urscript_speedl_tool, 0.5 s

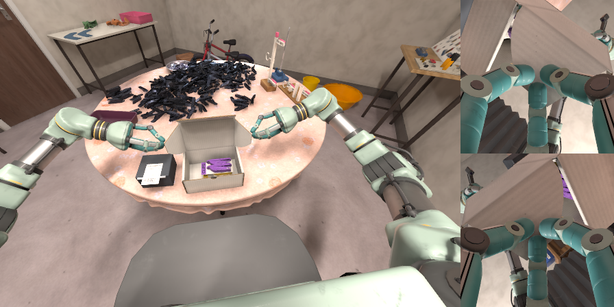R 93 405 460, -89 44 -16, 36 44 -82, 7, tips 0 -12 147, 10 5 147, -10 6 147. L -243 405 408, 89 44 12, 10 -44 89, 7, tips 0 12 147, 10 -6 147, -10 -5 147. Base. Head -8 48. Camera 578, 0 75 67, 100 0 0

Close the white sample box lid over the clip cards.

speedl(in_tool([0.049, -0.026, 0.045, 0.08, -0.22, 0.01]), a=5) # right
rq_move(135) # right
set_thumb([0.000, -0.047, 0.000]) # right
set_index([0.040, 0.025, 0.000]) # right
set_middle([-0.040, 0.023, 0.000]) # right
speedl(in_tool([0.049, 0.028, 0.043, -0.08, -0.23, 0.00]), a=5) # left
rq_move(135) # left
set_thumb([0.000, 0.047, 0.000]) # left
set_index([0.039, -0.023, 0.000]) # left
set_middle([-0.042, -0.025, 0.000]) # left
set_base([0.000, 0.000, 0.000])
set_head([0.00, 0.00])
